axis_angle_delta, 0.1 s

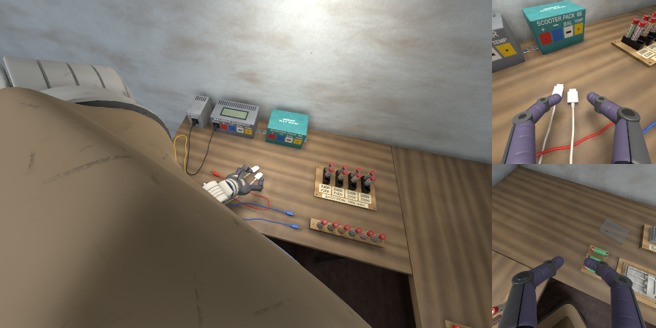R 424 -378 1018, 52 -37 -77, -58 -82 0, 31, tips 0 -24 146, 0 24 146. L 302 276 874, 80 7 -60, 9 -100 0, 40, tips 0 29 146, 0 -28 146. Base. Head 49 59. Camera 58 50 1512, 34 39 -86, 75 -66 0

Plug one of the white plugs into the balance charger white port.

right position: 0.0 0.0 0.0; gripper: 3.1; thumb: 0.0 0.1 -0.1; index: 0.0 0.0 0.0
left position: 0.2 0.0 -0.5; gripper: 3.6; thumb: 0.0 -0.3 0.0; index: 0.0 0.4 0.0
base: 0.0 0.0 0.0
head: -0.1 0.0
